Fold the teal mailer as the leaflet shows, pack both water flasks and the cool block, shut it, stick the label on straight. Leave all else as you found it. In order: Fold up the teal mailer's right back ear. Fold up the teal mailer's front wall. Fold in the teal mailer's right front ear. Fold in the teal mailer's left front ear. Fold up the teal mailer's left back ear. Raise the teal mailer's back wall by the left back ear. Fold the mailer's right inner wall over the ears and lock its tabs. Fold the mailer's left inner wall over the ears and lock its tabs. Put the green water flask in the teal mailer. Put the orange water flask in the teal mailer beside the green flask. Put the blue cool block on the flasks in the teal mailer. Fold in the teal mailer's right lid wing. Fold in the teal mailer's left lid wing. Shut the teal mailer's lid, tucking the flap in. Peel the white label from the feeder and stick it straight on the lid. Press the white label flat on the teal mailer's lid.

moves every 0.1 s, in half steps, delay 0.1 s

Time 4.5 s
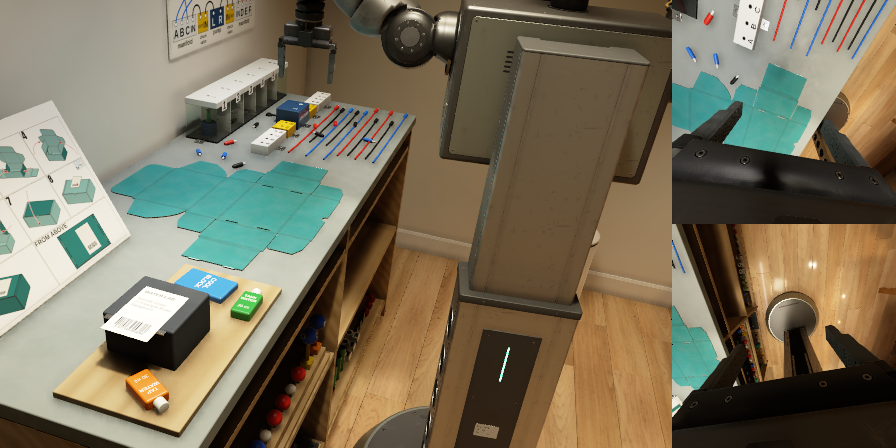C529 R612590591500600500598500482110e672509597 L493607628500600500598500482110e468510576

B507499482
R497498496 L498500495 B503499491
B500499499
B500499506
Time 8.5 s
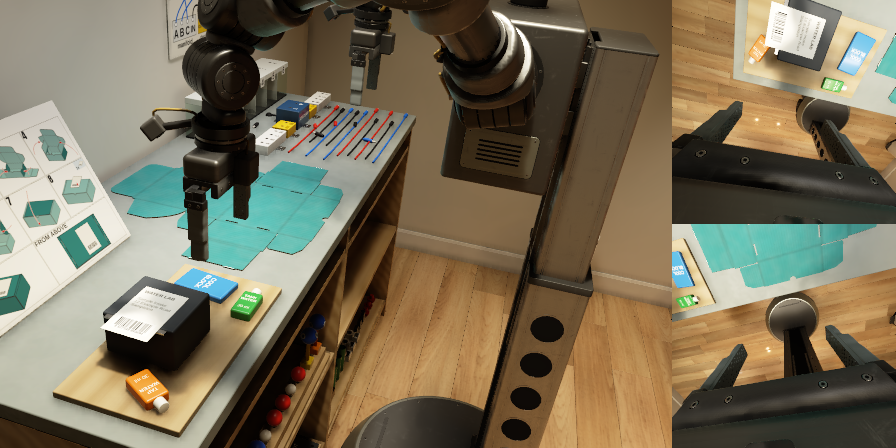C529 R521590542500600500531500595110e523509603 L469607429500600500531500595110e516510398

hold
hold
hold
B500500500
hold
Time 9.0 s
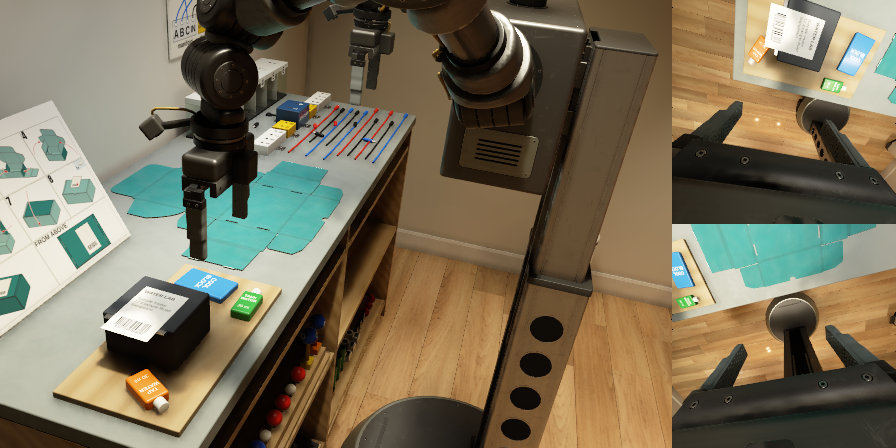C529 R521590542500600500531500595110e523509603 L469607429500600500531500595110e516510398

L499500497502502501500
L499500493505504503500
L499500488506504505500
L501504485508506506500
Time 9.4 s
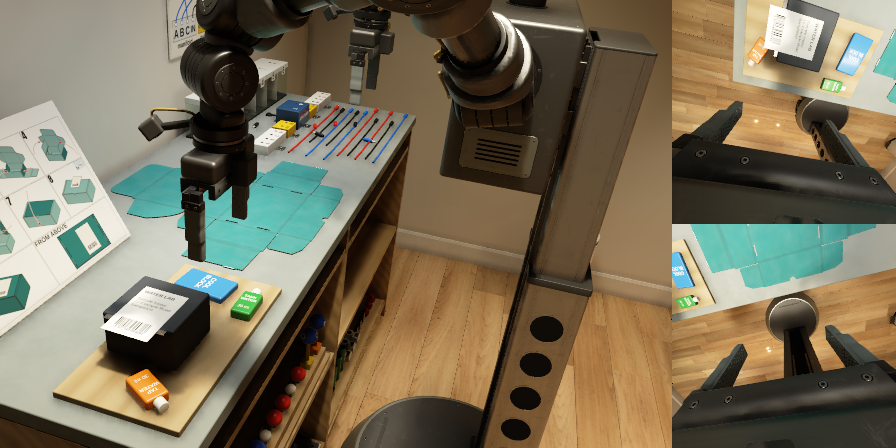C529 R521590542500600500531500595110e523509603 L469607428499600503533498594110e517511397

L499506484512508508500
L498508486514510509500e533532463
L497512488515514511500e535536464
L495516491516516512500e535546459
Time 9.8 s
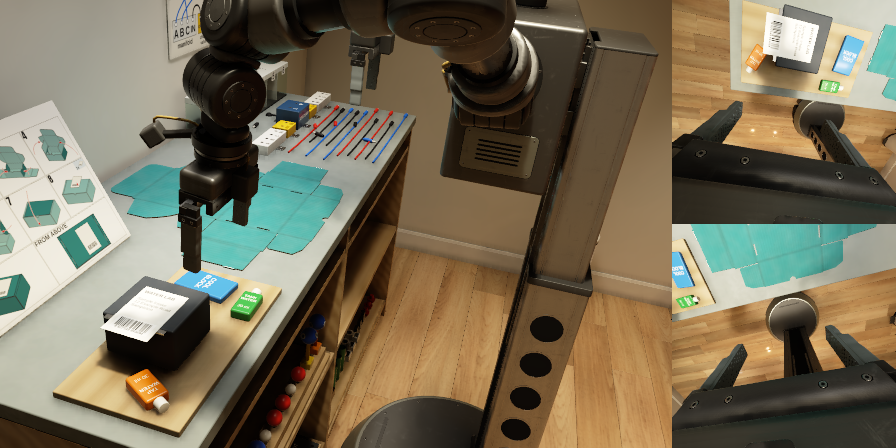C529 R521590542500600500531500595110e523509603 L469609425493599511539492592110e524517390

L492520498518518513500e531558457
L488526506519522516500e525568461
L485530517520526518500e522576464
L482532529519530520500e515582467
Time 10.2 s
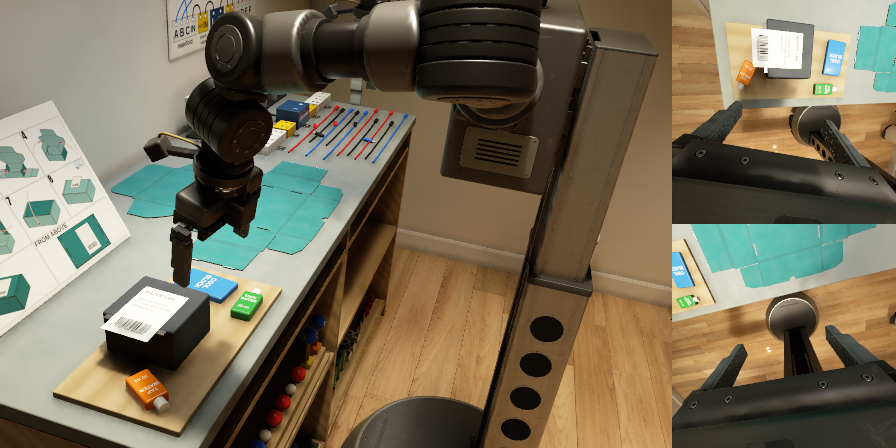C529 R521590542500600500531500595110e523509603 L467614425486595527554485583110e530529381

L478530542518532522500e501582479
L473530556520536523500e492586485
L470526568517538524500e478586494
L468520578516540527500e471582501
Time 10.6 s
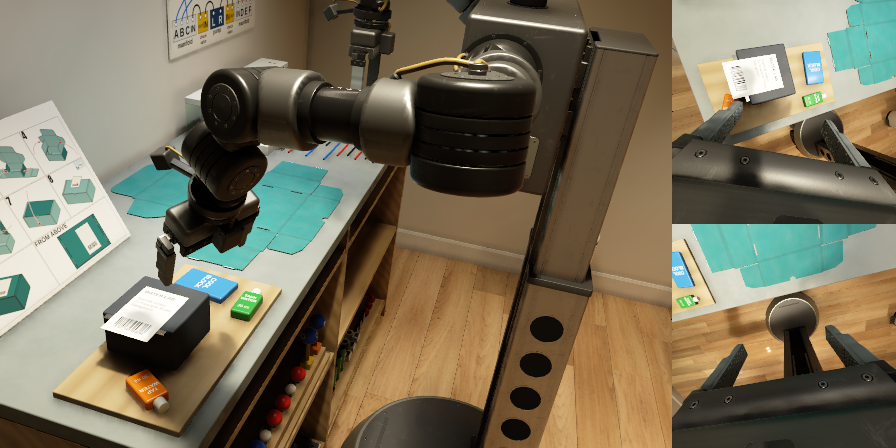C529 R521590542500600500531500595110e523509603 L462620434480587544575484564110e531546376

L463514587515542529500
L464506594512542530500
L467500597510542531500e447554523
L466492599507542532500e444536529
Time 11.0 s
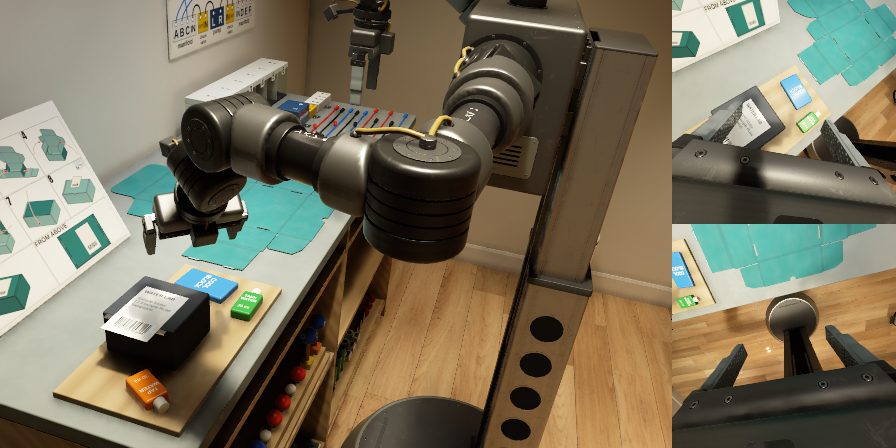C529 R521590542500600500531500595110e523509603 L454623453479578559593498537110e523563378

L467484597506542534500e440526533
L471480593502540532500e443524537
L478478587501536531500e445512536
L482476580500534529500e450504536
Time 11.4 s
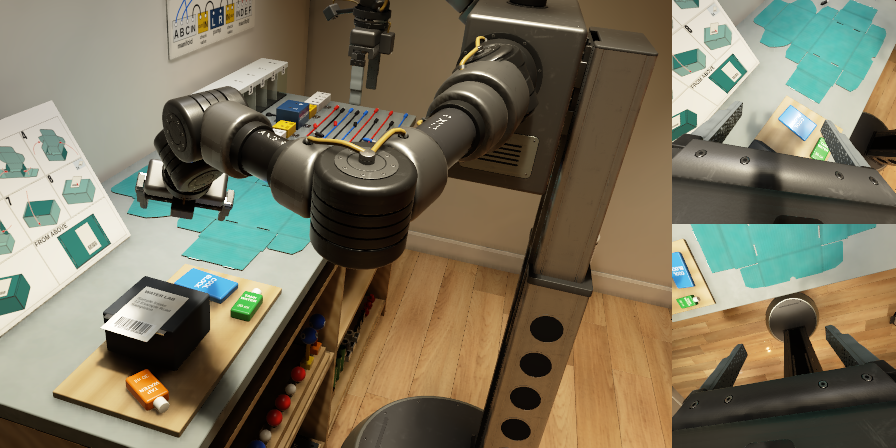C529 R521589542500600500531500595110e523509603 L447619473481571568598520507110e510570385

L484476570499530526500e455500534
L486476562500526524500e464496529
L489480550499522521500e467496527
L492482540499518517500e471492524
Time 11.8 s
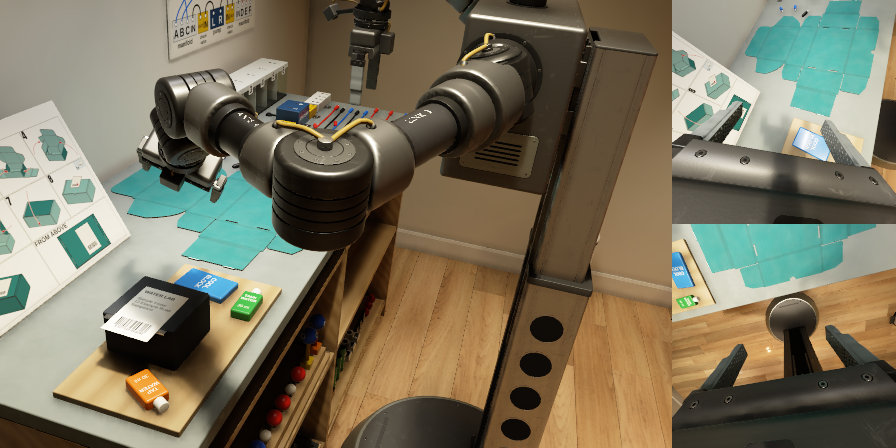C529 R521590542500600500531500595110e523509603 L444615488482568571592538487110e500570392

L495486529498514513500e478492518
L498490519498508508500e489494510
L500496509
hold
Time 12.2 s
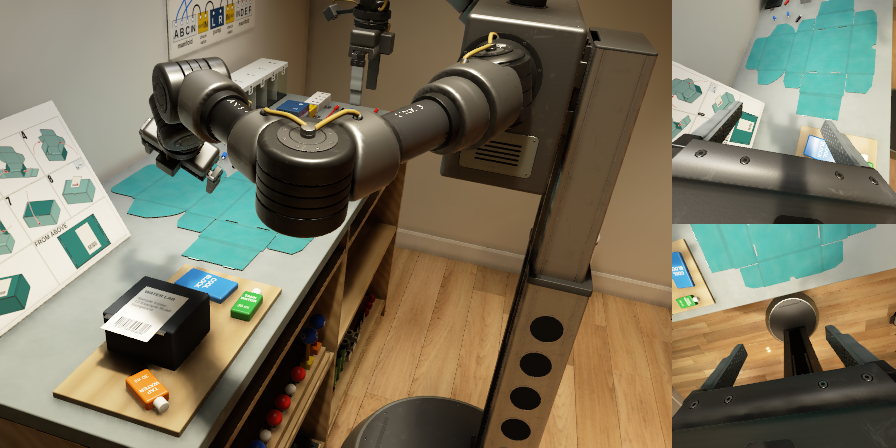C529 R521590542500600500531500595110e523509603 L443612493483567572587545478110e496569396

hold
hold
R484514524500538500460e515482516 L497514521468504493460
R470526545500574500460e522478533 L493524539435508487460
R459530563500590500460e510498545 L489526552418510486460e376410676
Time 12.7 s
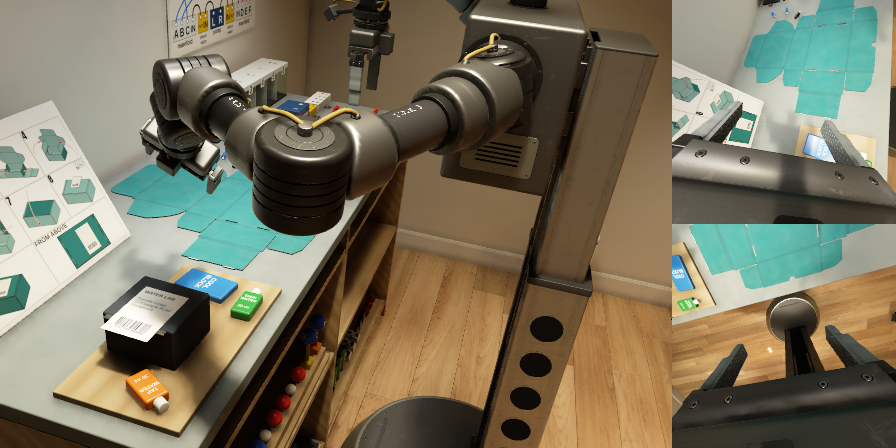C529 R521590542500600500533500594110e524508604 L443613493483569570587544478110e492568400

R460532565497592501460e497524547 L489528555415510484460e398382702
R463532560499592502467e495530548 L489526552422506487460e428384716
R465530554500592500500e503514539 L488532554436498490473e458412715
R465528550500592500500e507510537 L484542570461488495500e482448686
